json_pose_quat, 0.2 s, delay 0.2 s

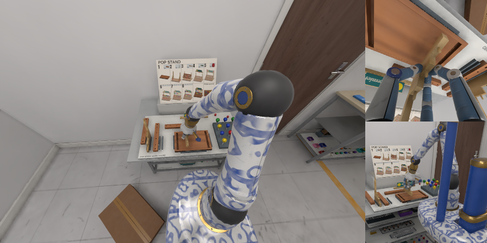R 450 95 99, 23 10 -97, -1 99 10, 5, tips 0 -16 146, 7 6 142, -4 6 143. Base. Camera 17 146 738, 64 -4 -77, -7 -100 0
{"arm": {"position": [0.450, 0.095, 0.099], "rotation": [0.117, 0.001, 0.992, 0.053], "gripper": 0.005, "thumb": [0.000, -0.016, 0.146], "index": [0.007, 0.006, 0.142], "middle": [-0.004, 0.006, 0.143]}, "base": [0.000, 0.000, 0.000]}

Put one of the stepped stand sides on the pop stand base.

{"arm": {"position": [0.449, -0.003, 0.094], "rotation": [0.123, 0.002, 0.991, 0.047], "gripper": 0.012, "thumb": [0.000, 0.008, 0.131], "index": [-0.013, -0.008, 0.126], "middle": [0.012, -0.013, 0.127]}}
